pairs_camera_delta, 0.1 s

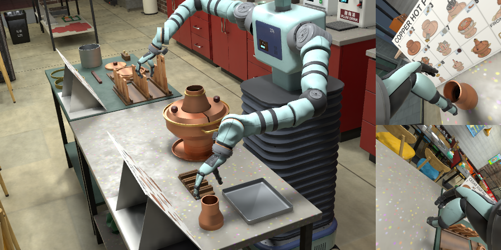R -195 -234 2151, 7 90 43, -99 11 -6, 33, tips 13 17 104, 17 62 105, 3 62 105. L 64 197 1424, 7 90 44, 78 -33 54, 81, tips 13 10 103, 18 -89 104, 3 -90 105. Base. Camera 1687, -7 -90 -44

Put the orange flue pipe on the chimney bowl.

R: position x=+0 y=+0 z=+0 grip=-1 thumb thumb_x=+0 thumb_y=+0 thumb_z=+0 index index_x=+0 index_y=+0 index_z=+0 middle middle_x=+0 middle_y=+0 middle_z=+0 | L: position x=+1 y=+2 z=+1 grip=-1 thumb thumb_x=+0 thumb_y=-4 thumb_z=+1 index index_x=+0 index_y=+5 index_z=+1 middle middle_x=+0 middle_y=+5 middle_z=+0 | base forward=+0 left=+0 turn_left=+0.0
